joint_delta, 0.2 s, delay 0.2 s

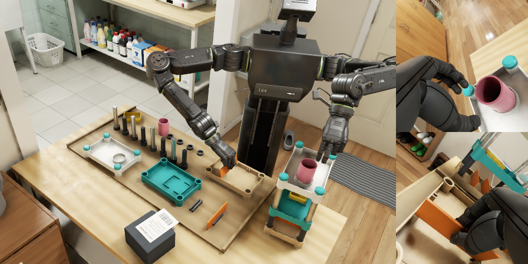R joints 90 71 -120 124 90 -18 -19, 405 -165 902, 5 20 -98, 47 86 19, 0, tips 13 32 104, 20 42 106, 5 42 105, -9 35 47, -18 35 43. L joints 119 30 -104 86 90 -65 44, 607 85 1180, 0 0 -100, -97 26 0, 40, tips 13 -13 104, 20 -65 105, 5 -66 106, -9 -34 56, -18 -33 50. Torso joints 741. Base. Camera 1388 -206 1796, -79 -7 -61, -13 99 6

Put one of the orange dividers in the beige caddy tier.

R510449496488397437635501t507538473i492477487m498481486r500500500l501500500 L501500500501500500501500t500501500i500500500m500500500r500499499l500500500 B500500500
